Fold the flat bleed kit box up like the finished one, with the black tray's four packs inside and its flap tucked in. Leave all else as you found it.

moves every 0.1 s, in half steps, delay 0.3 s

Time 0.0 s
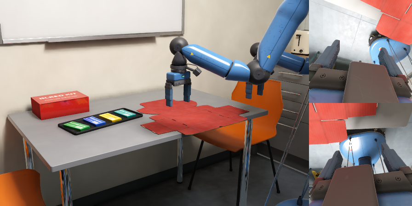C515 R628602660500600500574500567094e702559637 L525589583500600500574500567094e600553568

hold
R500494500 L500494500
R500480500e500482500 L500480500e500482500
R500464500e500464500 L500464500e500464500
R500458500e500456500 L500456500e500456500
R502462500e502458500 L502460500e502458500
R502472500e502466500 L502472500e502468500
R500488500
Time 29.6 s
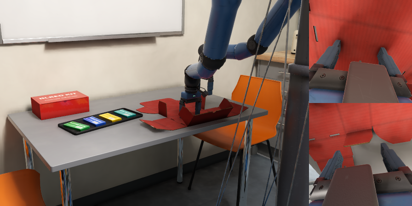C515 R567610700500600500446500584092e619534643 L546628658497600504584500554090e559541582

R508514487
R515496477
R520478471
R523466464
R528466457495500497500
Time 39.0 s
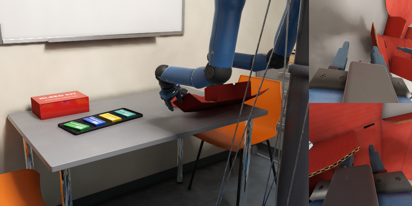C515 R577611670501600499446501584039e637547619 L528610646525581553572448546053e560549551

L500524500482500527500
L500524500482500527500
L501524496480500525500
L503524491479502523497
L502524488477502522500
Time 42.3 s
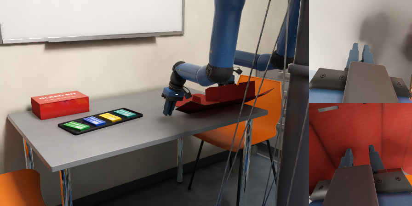C515 R599610685500600499447501585039e644548619 L513616632474596513583516554013e561549553

R527544518 L454498463506498497500
R507554507 L454500463506500497503
R500556500 L452498463508500497500
R500550498 L452498461507498495504
R500542500 L452498461505498495500
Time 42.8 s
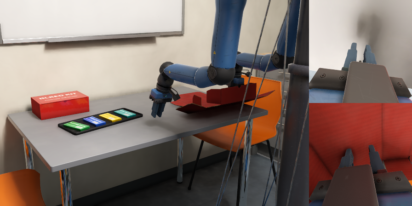C515 R610620693500600499448500585039e645547623 L500615622478596518583509554023e561549548

R496530499 L452498463506500497503
R480516487 L454498463506500497500
R457516472 L456500466505498495500
R435516457 L471500480
R421516445500498500500 L489502496500500500500
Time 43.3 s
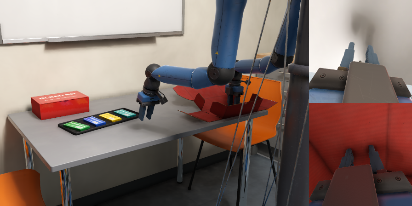C515 R609628692500600500448500585039e644547624 L487615611482595525583502555030e560549548

R499502504500500500500 L499502504500500500500
L503500504
hold
hold
hold
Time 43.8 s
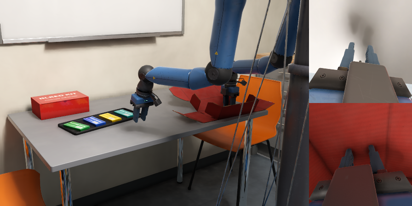C515 R603628689500600500447500585039e642547624 L483615608483595526583499556030e559549548

R500504500
R500508498
R489508494
R476508486
R462508476500500500500
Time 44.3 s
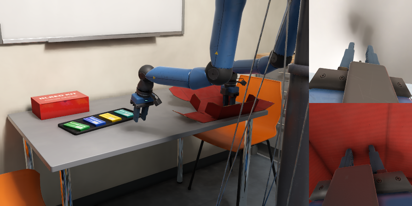C515 R603628690500600500447500585039e642547624 L484615608483595526583499556030e559549548

R453510469500498500500
R448510467
R448510467498498500500
R448510467
R448510467500498502500
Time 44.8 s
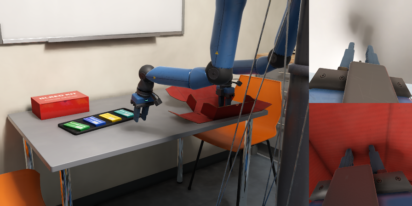C515 R593628684501600500447500585039e640546623 L484615608483595526583500556030e559549548

R448510467498496500500
R446510468
R446510468500498500500
R448510465
R448510467498498500500
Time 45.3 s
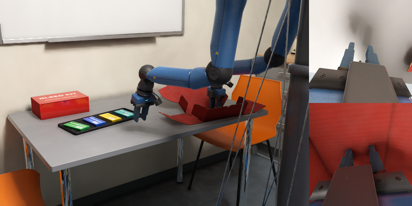C515 R579628676500600500445500584039e634545623 L484615608483595526583500556030e559549548

R449510469498498500500
R498500502500500500500
hold
hold
hold
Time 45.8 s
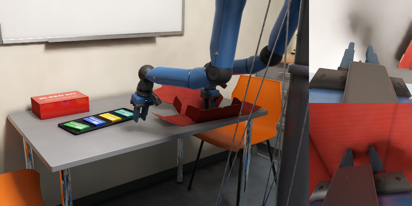C515 R573628671501600500444500583039e631545623 L483615608483595526583499556030e559549548

hold
R528494510500512500500 L518500528500504500500
R549490519500522502500 L535500555500510500500
R543500516500518502500 L543498566500512500500
R524514509500510500500 L543498566500510500500
R509520505 L540498565500510500500
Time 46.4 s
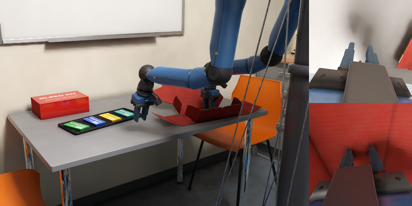C515 R576627673501600500449500586039e635546622 L486615612484595526584499554030e558549549

R502522502 L535500559500510500500
R502524500 L520502537502508500500
L506502515
hold
R502524500
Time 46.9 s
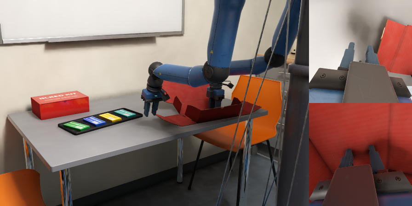C515 R581628675500600500455500589039e636546622 L497614629486595528589500546030e557548554

hold
hold
L499502506
L497504509
hold
hold
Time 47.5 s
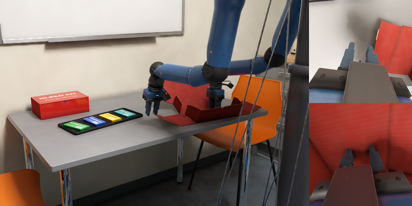C515 R581628675500600500455500589039e636546622 L497614629486595529589499545030e557549553

hold
L503534506
L509562507
L514544510
L516510514
L520490513503500493500
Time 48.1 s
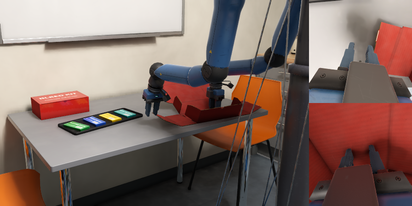C515 R581628675500600500455500589039e636546622 L497620630486595528589499545030e556548555

L523480515506500485500
L529478520510500474500
L540478526514500470500
L556480538514500470500
L563488541512500474500
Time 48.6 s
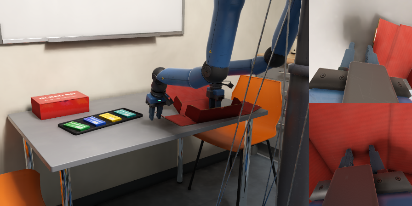C515 R581628675500600500455500589039e635546622 L502619633493595532589491545029e556548554

L543520530508500485500
L519552515
L509562509
L502534510500500500500
L503504506503500493500
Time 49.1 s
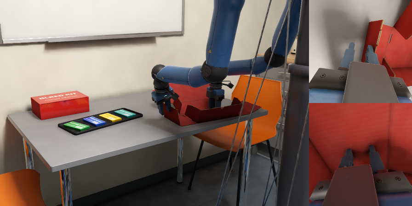C515 R581628675500600500455500589039e635546623 L515617640513590542585468543030e555548556

L507486507506500487513
L510476513509500480500
L511474517510500476531
L511476517512500474500
L509480517512500474500
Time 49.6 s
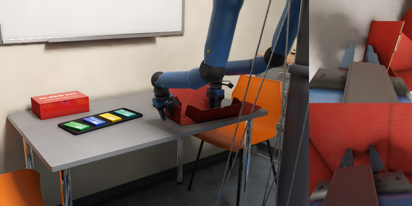C515 R581628675500600500455500589039e636546622 L517621641519587545582461541029e554548557

L504490514507500483500
hold
L499502506
hold
L501500508502500498506
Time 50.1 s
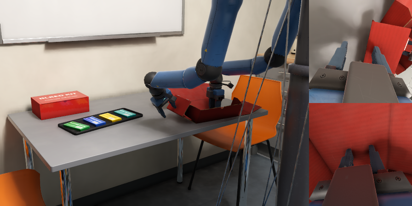C515 R581628675500600500455500590039e636546622 L519616643535578552573442536060e551547558

L511494517506500489500
L520490525511500478500
L529490530511500478500
L533490531507498483500
L537488533504498489500
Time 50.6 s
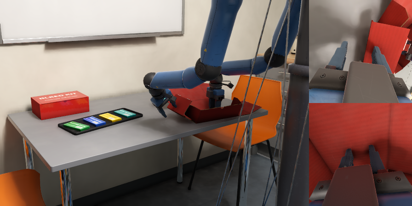C515 R581628675500600500455500590039e635546622 L521615645540573555570437534060e549547560

L542486534500498498500
L544486534495500509500
L543486532492500515496
L543488528491498520500
L542492526491500522495
